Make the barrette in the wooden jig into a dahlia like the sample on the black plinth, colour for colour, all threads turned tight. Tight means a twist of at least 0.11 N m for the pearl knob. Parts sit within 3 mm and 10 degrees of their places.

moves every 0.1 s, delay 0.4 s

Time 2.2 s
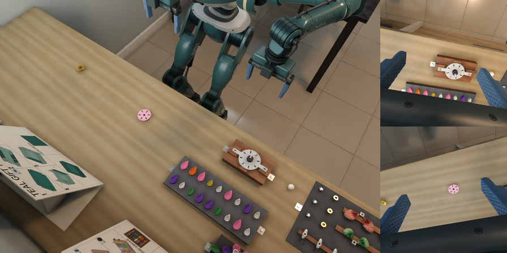C561 R480657437501600500579500439110e440613500 L563677389500600501580501439110e621630435

hold
B501501500
B502504500
B504508500
B506513501
B508517501
B510521501
B512524501
B514527501
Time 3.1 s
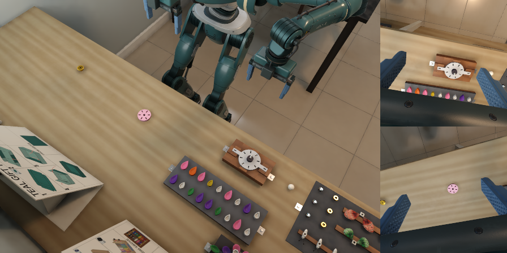C561 R481657436501600500579500439110e440613498 L563677387500600500579501439110e622630433

B515530501
B516533501
B517535501
B518537502
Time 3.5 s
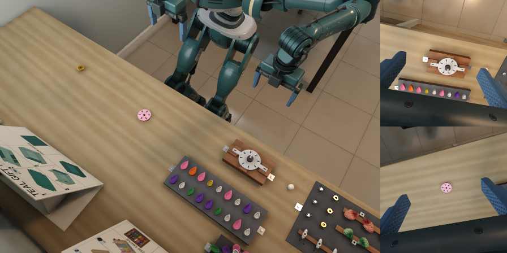C561 R485657427501600500579500439110e444613490 L568677379500600500580501440110e627630425

B519538502
B519540502
B520540501
B520540501
